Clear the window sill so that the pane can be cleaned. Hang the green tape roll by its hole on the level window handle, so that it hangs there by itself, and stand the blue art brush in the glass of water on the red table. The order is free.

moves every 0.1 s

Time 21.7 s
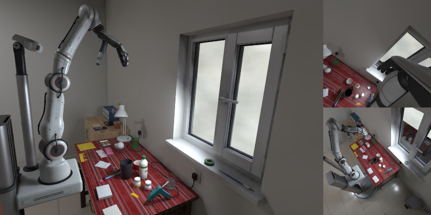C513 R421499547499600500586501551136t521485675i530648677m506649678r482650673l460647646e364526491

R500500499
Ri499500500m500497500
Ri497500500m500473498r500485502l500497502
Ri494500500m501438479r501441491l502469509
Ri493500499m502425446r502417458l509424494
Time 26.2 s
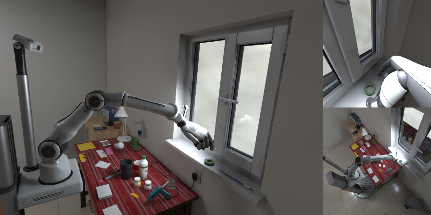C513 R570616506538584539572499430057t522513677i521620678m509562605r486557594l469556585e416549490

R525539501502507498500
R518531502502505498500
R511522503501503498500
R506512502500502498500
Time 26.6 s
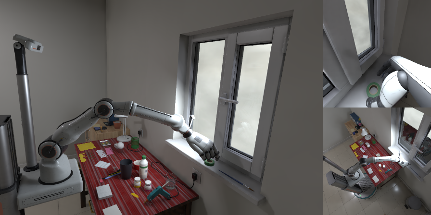C513 R578630507541583538567501426057t522513677i521620678m509562605r486557594l469556585e425559492

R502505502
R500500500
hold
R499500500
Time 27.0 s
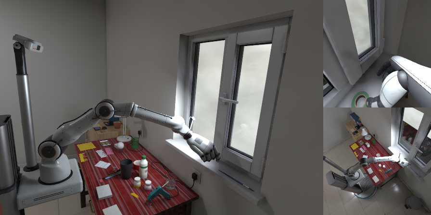C513 R579632507543582538566500425057t522513677i521620678m509562605r486557594l469556585e426560492

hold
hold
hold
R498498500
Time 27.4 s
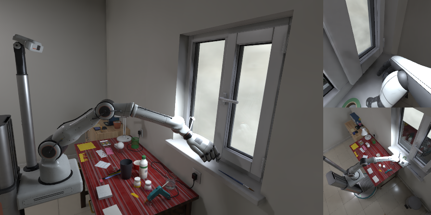C513 R579633507543582538566500425057t522513677i521620678m509562605r486557594l469556585e426560492

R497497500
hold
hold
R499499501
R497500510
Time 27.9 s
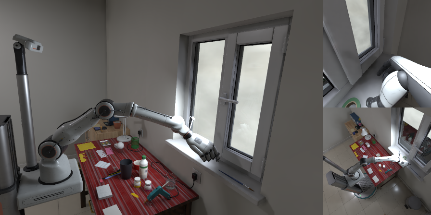C513 R579632507543582538566500425057t522513677i521620678m509562605r486557594l469556585e426560492

R496500521
R495500530
R495501535
R494502535501501500500
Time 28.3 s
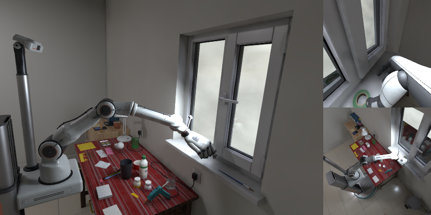C513 R577633519543582538566500425057t522513677i521620678m509562605r486557594l469556585e425560497

R495501533
R495500525
R496500517
R498499509
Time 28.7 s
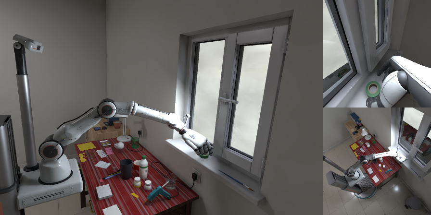C513 R575634531543582538565500424057t522513677i521620678m509562605r486557594l469556585e425561502

R499499503
hold
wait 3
R499499500
R500501500
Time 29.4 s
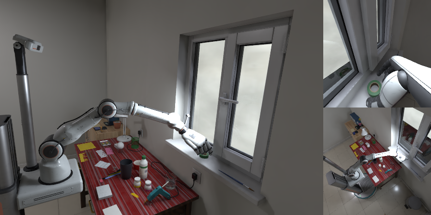C513 R575634532543582538566500425057t522513677i521620678m509562605r486557594l469556585e425561503

R501503500
R501504500
R500504500
R499504500
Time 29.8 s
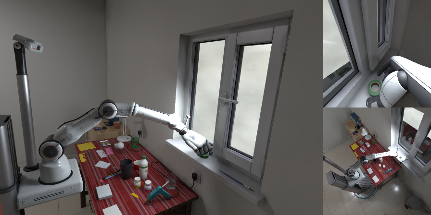C513 R576636532543582538566500425057t522513677i521620678m509562605r486557594l469556585e426562503

R499504500499500500500
R500504500
R500504501
R499504500
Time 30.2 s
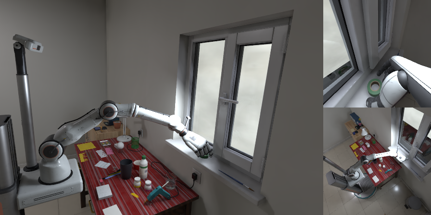C513 R576638532543582537566500425057t522513677i521620678m509562605r486557594l469556585e426564503

R499504500
R499504500
R499504500
R499504500
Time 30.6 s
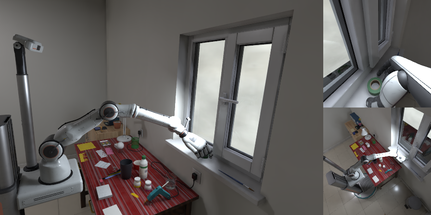C513 R576640532543582537566500425057t522513677i521620678m509562605r486557594l469556585e427564503

R499504500
R499503500
R499499499t499500500
hold
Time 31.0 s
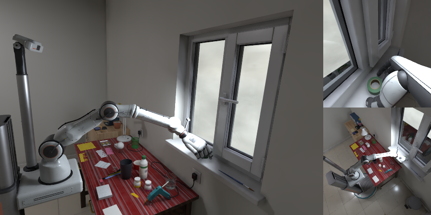C513 R576641532543582538566500425057t522513677i521620678m509562605r486557594l469556585e427564503

hold
Rt498500500
hold
R499499500
Rt499505500i500496500
Rt499511500i500490500
Rt500512500i501489500
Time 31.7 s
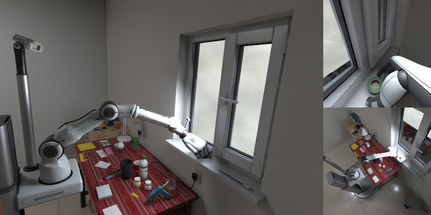C513 R576641532543582537566500425050t522517677i521615678m509562605r486557594l469556585e427564503

Rt499511500i500488500
Rt499510500i500488500
Rt499509500i500494500
Rt499500499i500497499
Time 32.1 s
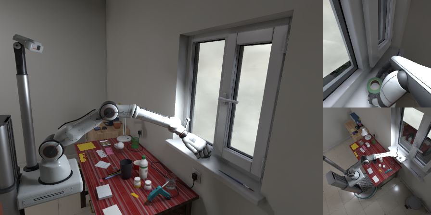C513 R576641532543582538566500425035t522527677i521605679m509562605r486557594l469556585e427564503

Rt500505498i501492498m500500498r500500498l501500498
Rt500510498i501486497m500500495r500500496l501501496
Rt500514498i501485497r500500496
Rt500515498i501485498m500500495r500500496l501501496
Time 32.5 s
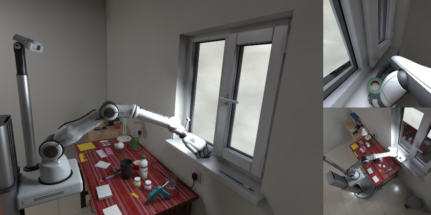C513 R576641532543582537566500425035t522526676i521602678m509562600r486557590l470557581e427565503

Rt500516498m500500496r500500496l501501497
Rm500500496r500501496l501501497
Rm500500496r500501496l500501497
Rt500515498i502485497m500500496r500501496l500501497
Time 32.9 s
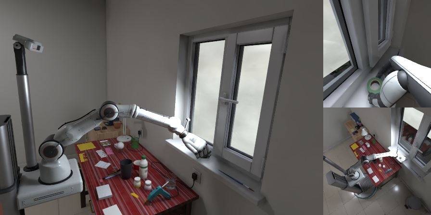C513 R576641532543582537566500425034t522527676i521602678m509562595r486558585l470558577e427564503

R497496499m500500496r500501496l500501497
R494490497m500501496r500501496l500501497
R491485495
R489486494m500502498r499502498l500501498
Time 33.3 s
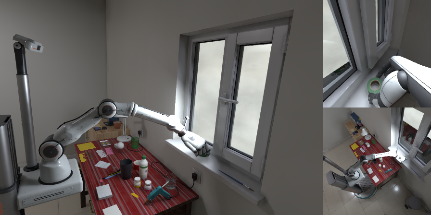C513 R574637531543582537566500425035t522526677i521602678m509563590r486559581l469559573e425561502

R491492495
R495497498
hold
hold
hold
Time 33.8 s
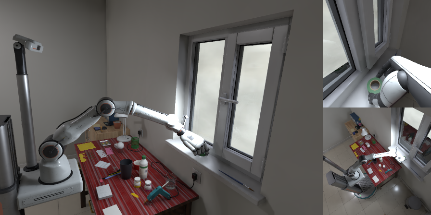C513 R572636530543582537566500425036t521526677i521602678m509564589r486560580l469560572e423559502

R499496499
R499490499e501492500
R499482500e501483500
R499478500e501479501
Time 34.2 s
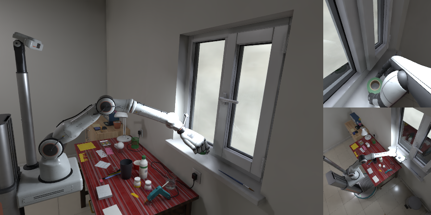C513 R573632530543582537566500425036t521526677i521602678m509564589r486560580l469560572e423555502

R498480500e501481501
R499485500e501486500
hold
R499499499
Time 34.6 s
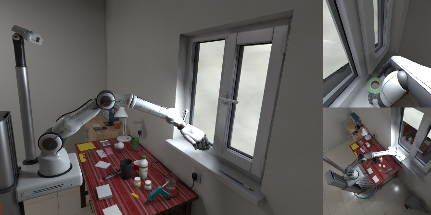C513 R572626530543582537566500425036t521526677i521602678m509564589r486560580l469560572e423548502

hold
hold
hold
R503491491499497499500
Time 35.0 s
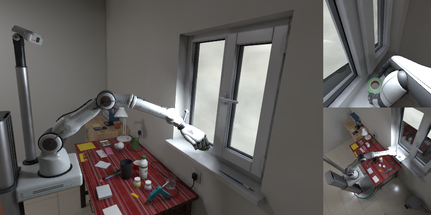C513 R572626530543582537566500425036t521526677i521602678m509564589r486560580l469560572e423549502

R507482480498494498500
R511474470496491497500
R512471465495488496500
R512468461494488494500
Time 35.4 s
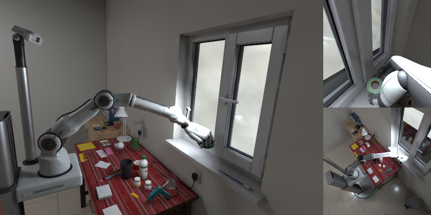C513 R578617519541583538575493434036t521526677i521602678m509564589r486560580l469560572e423547495

R511467460493489493500
R509468461491490492500
R508470462490491491500
R506471464490492491500
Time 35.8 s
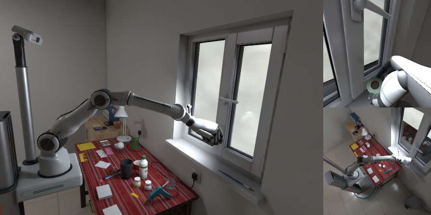C513 R583604502545582535582477449036t521526677i521602678m509564589r486560580l469560572e422545487

R505472465490493491500
R504473467489495491500
R503475468489497491500
R501477471490498492500
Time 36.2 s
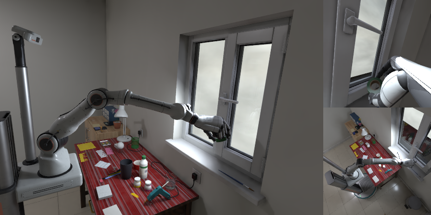C513 R586592486553581526582458461036t521526677i521602678m509564589r486560580l469560572e421543481

R500479472490498493500
R500482477491498494500
R500486482494499495500
R500492491497500497500
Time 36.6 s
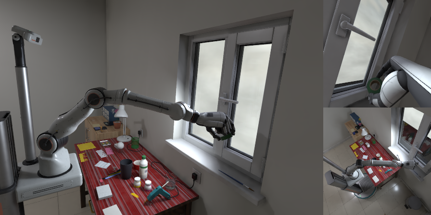C513 R588585476560578517579447469036t521526677i521602678m509564589r486560580l469560572e420542478

hold
hold
hold
hold
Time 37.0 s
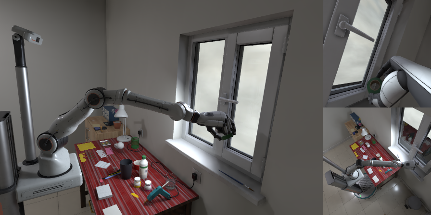C513 R588584475561578517578446469036t521526677i521602678m509564589r486560580l469560572e420542478

R499496501499500499500
R501493502497499497500
R505488505494499494500
R508483507491499492500t502515498r500501499
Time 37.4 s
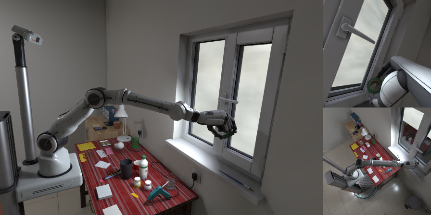C513 R590582475564576513576441472036t521526677i521602678m509564589r486560580l469560572e420542479

R510477509489499489500
R510473509487500487500
R510469509485501486500
R509466509484503485500
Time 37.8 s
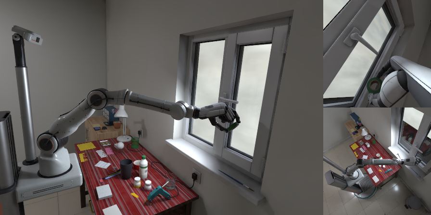C513 R596570478577564500564424486036t522526677i521602678m509564589r486561579l469560572e421544481

R508465508483504484500
R504466506483506485500
R501466504483508485500
R498470503485509487500
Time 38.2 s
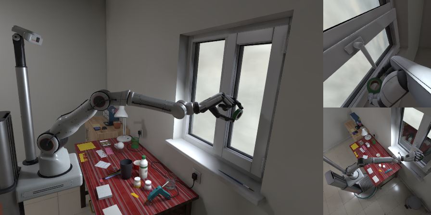C513 R599554480588542479544410503036t522526677i521602678m509564589r486561579l469560572e423546485

R496474501487509489500
R495476500488509490500
R494482499491508493500
R495488500494506495500
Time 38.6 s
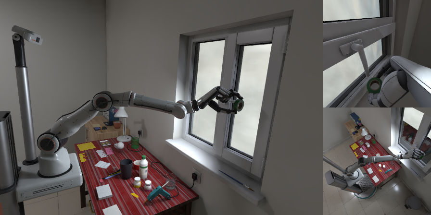C513 R598544479589525461532406514036t522526677i521602678m509564589r486561579l469560572e425548488

R496492500496504497500
R497496500
R498497500
hold
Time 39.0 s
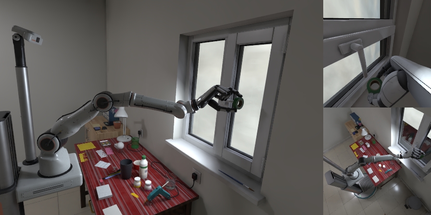C513 R597542479588521458530406516036t522526677i521602678m509564589r486561579l469560572e425548488

hold
R507500506500500499500
R516500512
R517503516t500516497
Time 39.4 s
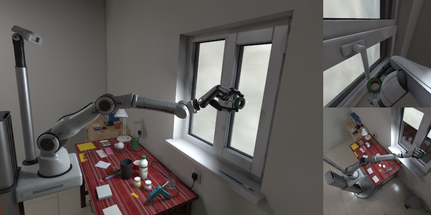C513 R601542481588521458530406516036t522526677i521602678m509564589r486561579l469560572e429554490

R511501517499499499500
R501499518
R493498517
R489498517
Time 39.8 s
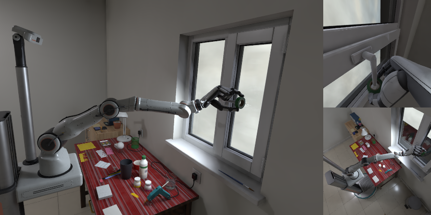C513 R603543489589520458529406517035t522526676i521602678m509564589r486561579l469560572e431557492

R488499519t500515498
R488500520
R487499520
R488502517
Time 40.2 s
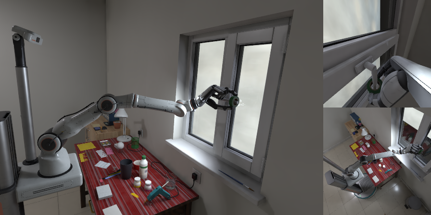C513 R598543497589520458529406517036t522526676i521602678m509564589r486561579l469560572e427552496

R490504513
R494504506
hold
R499499499
